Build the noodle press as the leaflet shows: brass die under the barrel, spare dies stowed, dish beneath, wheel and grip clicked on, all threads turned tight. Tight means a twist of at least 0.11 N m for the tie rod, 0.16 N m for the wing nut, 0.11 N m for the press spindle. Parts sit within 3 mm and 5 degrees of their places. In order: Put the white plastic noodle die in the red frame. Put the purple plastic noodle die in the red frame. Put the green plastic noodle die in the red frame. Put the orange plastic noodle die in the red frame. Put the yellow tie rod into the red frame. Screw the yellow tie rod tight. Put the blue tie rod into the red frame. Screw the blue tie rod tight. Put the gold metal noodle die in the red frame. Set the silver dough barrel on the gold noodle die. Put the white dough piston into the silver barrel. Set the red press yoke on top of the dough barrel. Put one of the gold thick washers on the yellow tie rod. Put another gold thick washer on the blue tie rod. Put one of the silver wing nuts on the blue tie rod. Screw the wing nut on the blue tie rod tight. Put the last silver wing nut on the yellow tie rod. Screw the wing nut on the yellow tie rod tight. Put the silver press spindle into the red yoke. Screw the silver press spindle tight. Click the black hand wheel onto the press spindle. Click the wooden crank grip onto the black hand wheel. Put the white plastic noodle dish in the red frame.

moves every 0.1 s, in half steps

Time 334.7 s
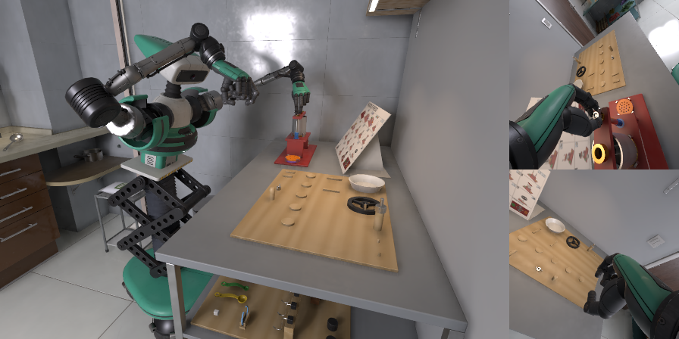C520 R490529465505600498595495470017t517524606i517570608m506543574r490540566l479539559e401521431 L551552593506600498500502600008t516464624i523441625m506443624r489457556l478459551e482532654

Lt500500499i500499500m500499500
Lt500500499i500498500m500498500
Lt500501500i500497500m500497500
Lt500501500i500497500m500497500
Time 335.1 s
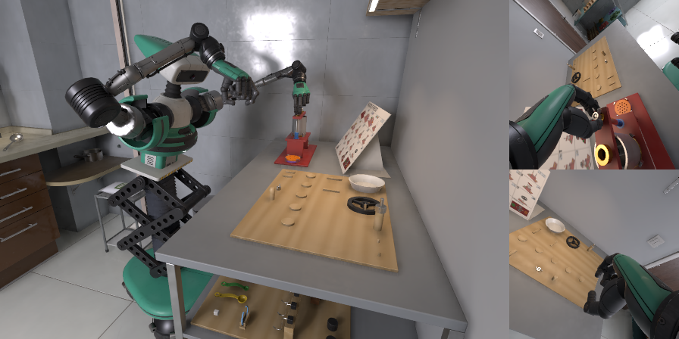C520 R490529465505600498595495470017t517524606i517570608m506543574r490540566l479539559e401521431 L551552592506600498507502600012t516468624i523440625m506441624r489457556l478459551e484532653

Lt500505500i500494500m500494501r500501501l500501501
L500498500t500508500i500494500m500493501l501502503
Lt499507500m500494501r500502506l501502505
Lt499503500r500501504l501501503
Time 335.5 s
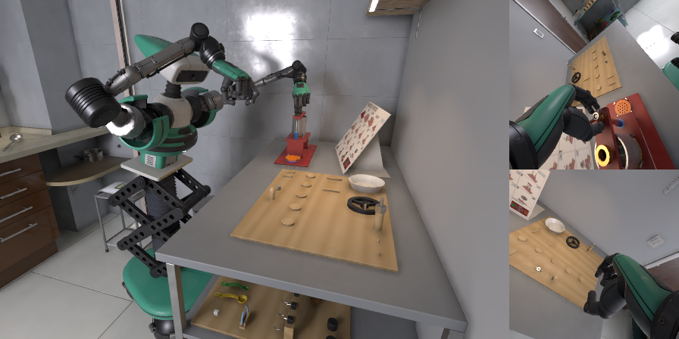C520 R490529465505600498595495470017t517524606i517570608m506543574r490540566l479539559e401521431 L551552592506600498507502600027t516475624i523433625m506434625r490458558l478461554e484531653

Li500499500r501503504l500500502
L498496499t500499500m501499500r500501505l500500502
L498492499
L499484502r500499503
